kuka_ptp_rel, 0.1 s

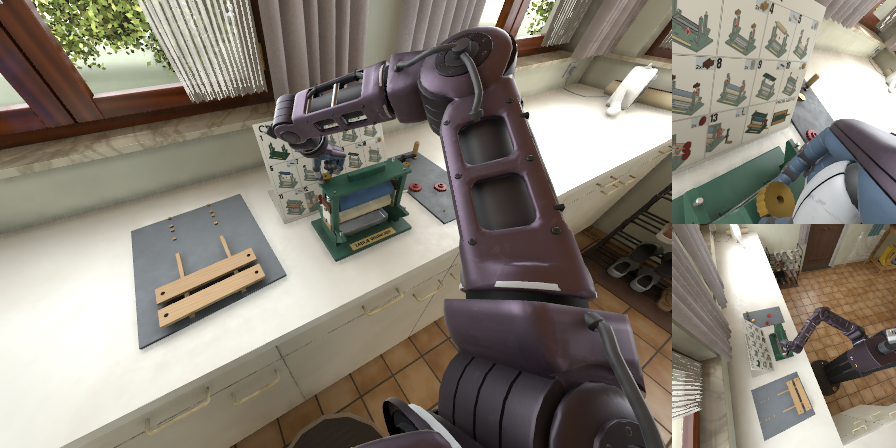R joints 121 31 -134 86 84 -80 115, 577 -252 208, 0 1 -100, 41 -91 0, 12, tips 11 21 104, 14 55 105, 6 36 54, -8 33 49, -18 33 44. Torso joints 771. Base. Head -28 46. Camera 122 -39 560, 61 -32 -72, -47 -88 0

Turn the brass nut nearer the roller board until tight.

PTP_REL {A1 1.04, A2 2.33, A3 -0.06, A4 3.27, A5 -3.00, A6 3.47, A7 -4.57}
GRIP(14.1)
SET_thumb({thumb_x 0.0, thumb_y -2.3, thumb_z 0.1})
SET_index({index_x 0.1, index_y 2.9, index_z 0.2})
